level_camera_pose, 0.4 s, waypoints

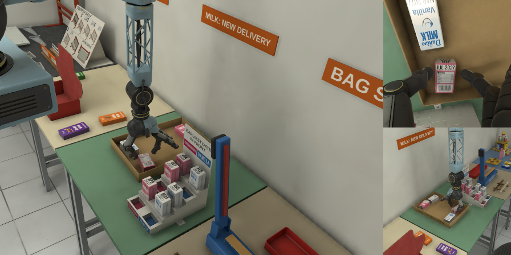R -118 866 1061, 7 100 3, 90 -7 42, 55, tips 0 -40 176, 30 122 159, 0 38 178, -30 124 157. Camera 925, 5 57 82, 100 -8 0
R471717515507600503590493542055t500500500i500500500m500500500r500500500

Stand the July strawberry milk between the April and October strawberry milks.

R471721516507600504591492541054t500501500i500504497r500500501
